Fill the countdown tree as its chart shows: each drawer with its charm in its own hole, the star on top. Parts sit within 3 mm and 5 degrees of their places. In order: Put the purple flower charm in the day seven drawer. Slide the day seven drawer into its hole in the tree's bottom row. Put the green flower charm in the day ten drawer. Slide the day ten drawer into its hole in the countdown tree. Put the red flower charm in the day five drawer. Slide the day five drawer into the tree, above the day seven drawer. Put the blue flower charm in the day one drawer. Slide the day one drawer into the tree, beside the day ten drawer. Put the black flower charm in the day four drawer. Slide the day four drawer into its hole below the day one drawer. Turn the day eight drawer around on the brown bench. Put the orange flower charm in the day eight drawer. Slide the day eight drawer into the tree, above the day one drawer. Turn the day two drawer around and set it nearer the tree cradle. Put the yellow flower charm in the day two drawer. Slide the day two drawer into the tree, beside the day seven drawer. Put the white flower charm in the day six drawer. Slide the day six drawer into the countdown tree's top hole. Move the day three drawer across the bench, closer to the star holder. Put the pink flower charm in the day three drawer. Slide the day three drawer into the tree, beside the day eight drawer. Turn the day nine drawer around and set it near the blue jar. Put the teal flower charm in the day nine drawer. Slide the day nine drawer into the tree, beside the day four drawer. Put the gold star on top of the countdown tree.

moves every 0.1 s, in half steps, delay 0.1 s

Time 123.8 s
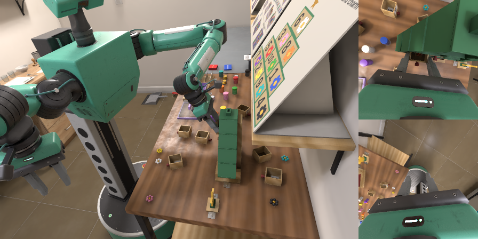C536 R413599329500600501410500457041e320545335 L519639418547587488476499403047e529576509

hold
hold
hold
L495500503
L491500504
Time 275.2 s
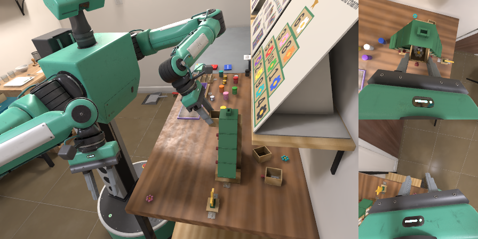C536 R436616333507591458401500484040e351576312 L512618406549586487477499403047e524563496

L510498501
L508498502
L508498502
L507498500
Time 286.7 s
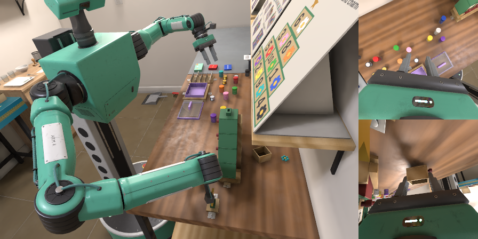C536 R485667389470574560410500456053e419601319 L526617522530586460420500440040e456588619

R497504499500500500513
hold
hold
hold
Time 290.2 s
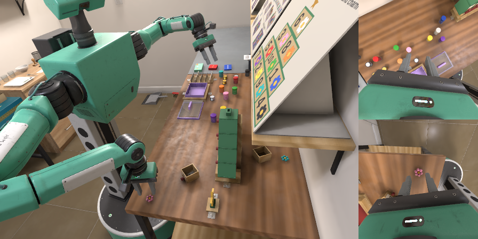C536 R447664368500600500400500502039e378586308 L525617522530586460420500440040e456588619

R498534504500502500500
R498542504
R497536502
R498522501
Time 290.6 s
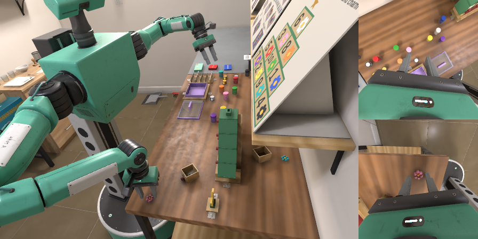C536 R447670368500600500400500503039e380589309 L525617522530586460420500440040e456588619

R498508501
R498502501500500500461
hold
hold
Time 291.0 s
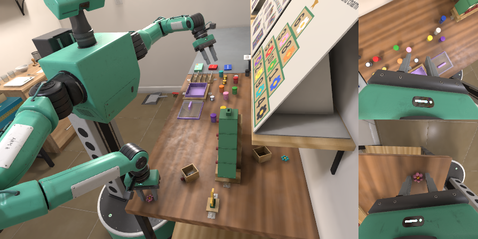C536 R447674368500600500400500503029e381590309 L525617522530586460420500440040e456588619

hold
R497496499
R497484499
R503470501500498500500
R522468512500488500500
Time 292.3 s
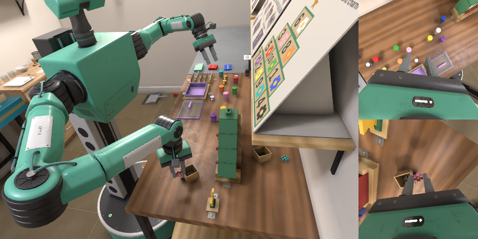C536 R475662383500600500406499467027e417586316 L526617522530586460420500440040e456588619

R526510521499488498500
R507508507
hold
hold
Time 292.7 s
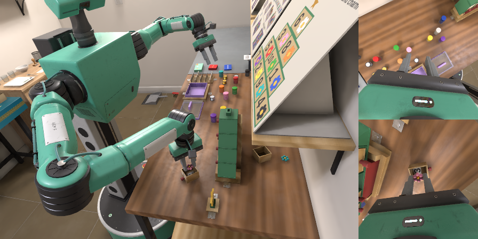C536 R485663391500600500410500456027e426587321 L526617522530586460420500440040e456588619

hold
hold
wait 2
R498498497e499494498
Re499496498
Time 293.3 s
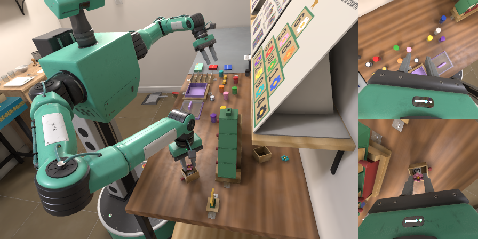C536 R485663391500600500410500456027e426587321 L526617522530586460420500440040e456588619

R496498498
hold
hold
hold
R496502498
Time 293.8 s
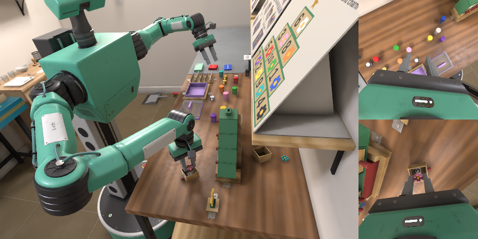C536 R485663390500600500410500456027e426586321 L526617522530586460420500440040e456588619

R495506496502498499500
R495508496
R496510498
R497510499
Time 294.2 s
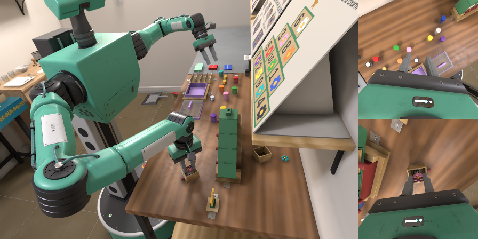C536 R484664390500600500411501455027e425587320 L526617522530586460420500440040e456588619

R498508501
R500508500
R499510498
R499514498
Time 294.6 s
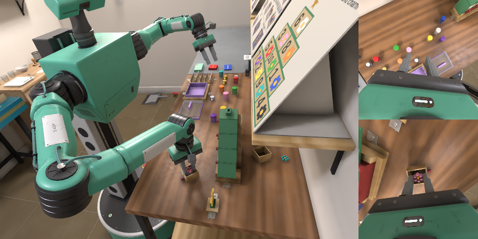C536 R484666390500600500411500455027e426588321 L526617522530586460420500440040e456588619

R499518498
R499500498
R499498498502500499500
hold
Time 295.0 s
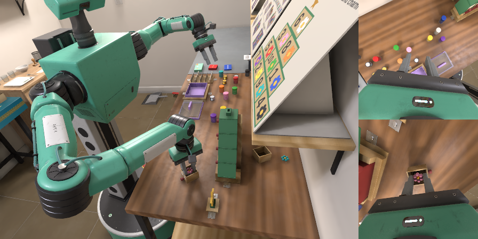C536 R485666390500600500411500455027e426589321 L526617522530586460420500440040e456588619

hold
hold
hold
R497500499
R497504499
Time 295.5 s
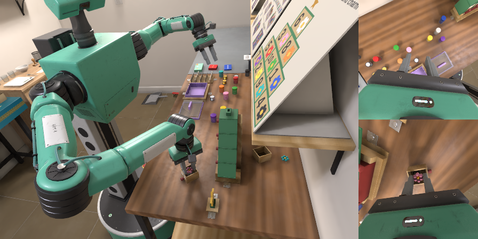C536 R484666390500600500411500455027e426588321 L526617522530586460420500440040e456588619

R497508499
R497508499
R497508499
R499510498
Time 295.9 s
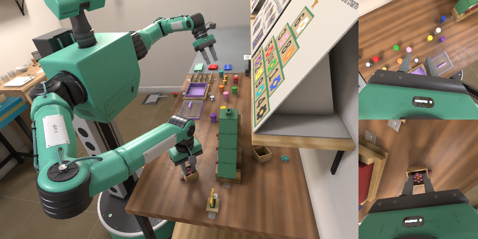C536 R484668390500600500411500455027e426589321 L526617522530586460420500440040e456588619

R499510498
R497508499
R497508499
R497508499
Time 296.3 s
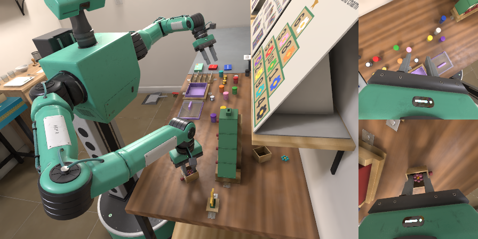C536 R484670390500600500411500455027e426590321 L526617522530586460420500440040e456588619

R497508499500500500510
R499506498500500500506
hold
hold
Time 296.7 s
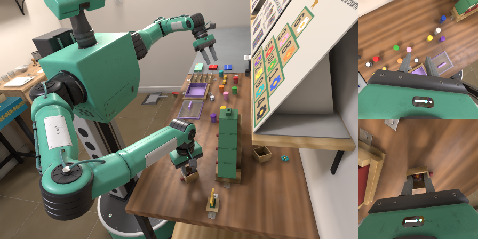C536 R484671390500600500411500455030e426591321 L525617522530586460420500440040e456588619

hold
hold
hold
hold
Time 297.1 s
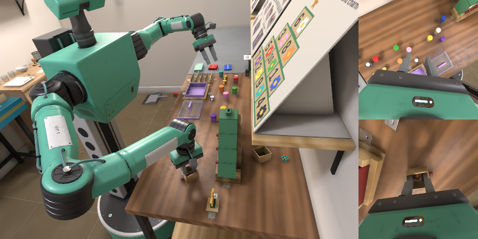C536 R484671390499600500411500455029e426591321 L525617522530586460420500440040e456588619

R497502499501500497494
hold
R497500499500500500500
hold
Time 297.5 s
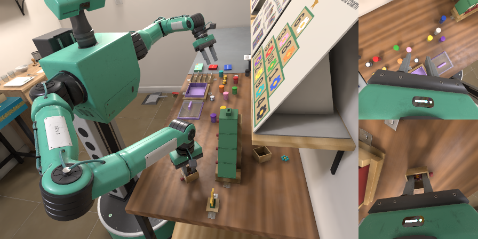C536 R484672390500600500411500455023e426591321 L526617522530586460420500440040e456588619

hold
hold
R497482499
R497466499
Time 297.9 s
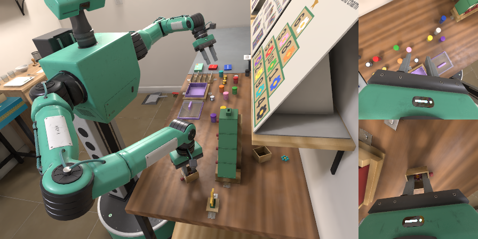C536 R484671390500600500411500455023e426591321 L526617522530586460420500440040e456588619

R499458498499494498500
R498460497496486498540
R495472496491470494540
R494486494486452490531
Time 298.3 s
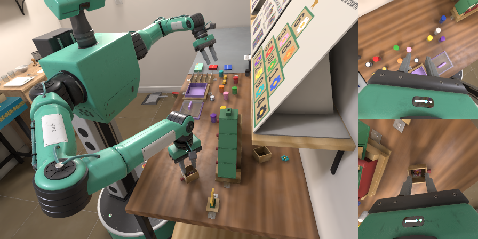C536 R484663390501600498415500448046e425587321 L526617522530586460420500440040e456588619

R493492493485442488500e494478494
R493494493486438486500
R493494493486436483500
R493494493489436481500
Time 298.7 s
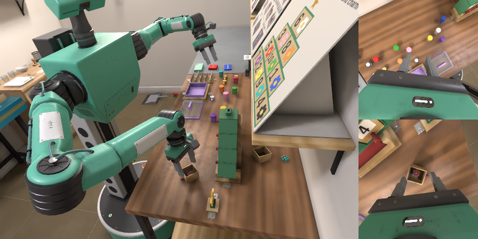C536 R483662388514599491446500416066e424583320 L526617522530586460420500440040e456588619

R494494494491436479500
R493494497493436478500
R493494500497436478500e441494477
R493494500500436478500
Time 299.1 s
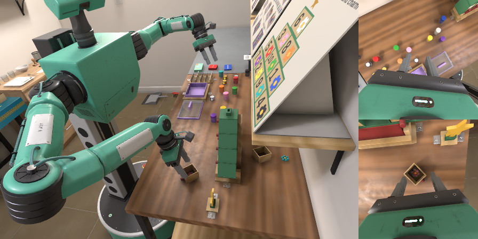C536 R482661388534594498492500400066e415582316 L526617522530586460420500440040e456588619

R491494501501438480500
R491496501504442481500
R494496502504456485500
R497498502503472491500
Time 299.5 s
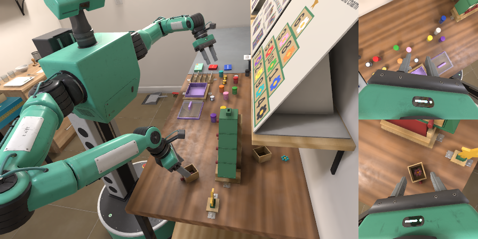C536 R481660388543589515533500405066e401582311 L525617522530586460420500440040e456588619

R499500503502486496500
hold
R497498499
hold
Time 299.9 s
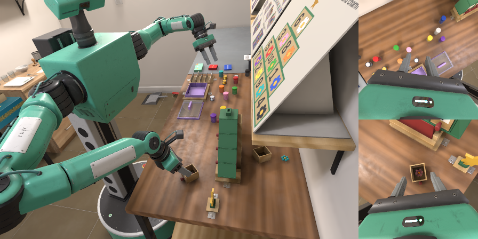C536 R481660388544587523545500411066e397582310 L526617522530586460420500440040e456588619

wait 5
R498500501
hold
hold
hold
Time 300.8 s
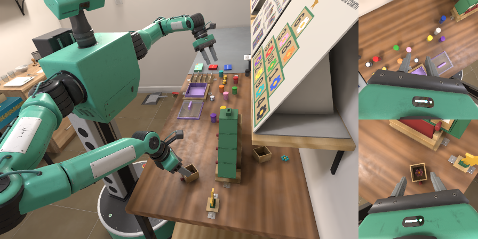C536 R481660389544587523545501410066e397582310 L526617522530586460420500440040e456588619

R497508499 Le500486500
R497522499499498498500
R497536499
R494544499
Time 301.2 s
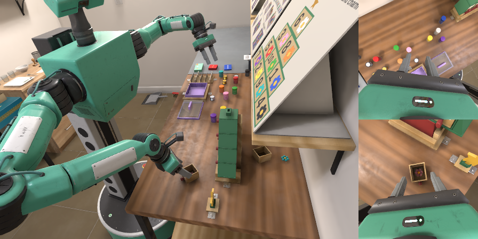C536 R481662388545586523545500411066e398582311 L526617522530586460420500440040e456586619

R497534499
R497522499
R497510499
hold
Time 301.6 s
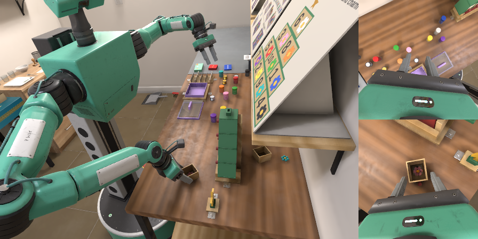C536 R481670388545586523545500411066e399587311 L526617522530586460420500440040e456587619

hold
R498498501500500500460
R498498501500500500460
R497498499500500500460
R497498499500500500490
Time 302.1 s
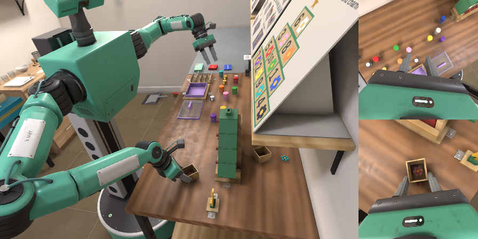C536 R481670388545586523545500411048e399587311 L526617522530586460420500440040e456587619

R497496499500500500490
R498484501500500500490
R500472500
R502470503500504500500
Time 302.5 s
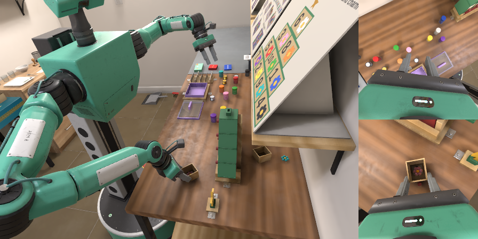C536 R481669388545587523545500411047e399586311 L526617522530586460420500440040e456587619

R507476507502510499500
R508478509501512497500
R508478509501510497500
R509478511501510497500
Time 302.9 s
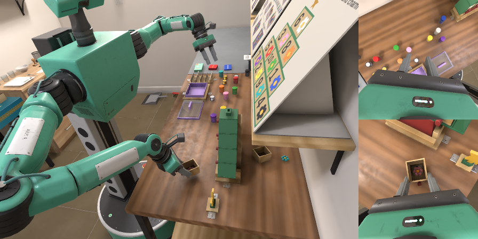C536 R482664389546586521541500409047e400585311 L525617522530586460420500440040e456587619

R511478512501512497500
R509480511501512497500
R509478511501510497500
R509478511502510499500e524488508
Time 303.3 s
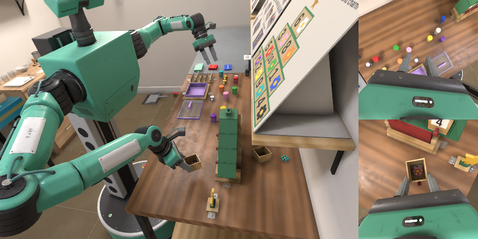C536 R485659392549585516532500405047e403585312 L526617522530586460420500440040e456587619

R508478512502512499500e524490508
R509478513501512497500
R509480511499510498500
R511480512499510498500
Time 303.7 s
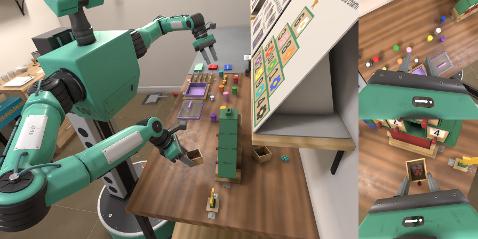C536 R487655395552585513524500403047e408584313 L526617522530586460420500440040e456586619

R510478515501512497500
R510478515501512497500
R509478513501512497500
R509480513501512497500
